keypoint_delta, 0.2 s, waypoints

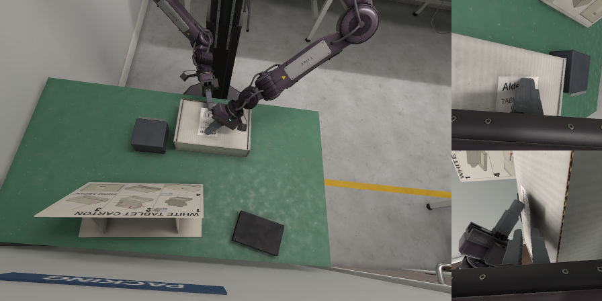R 31 831 506, 19 25 -95, 2 97 25, 12. L 26 838 409, -64 71 -29, -76 -65 6, 0. Base. Camera 931, 10 93 37, 99 -11 0

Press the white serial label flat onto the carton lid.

R496495518500462490501540511 L500502501501501500501501500 B500500500
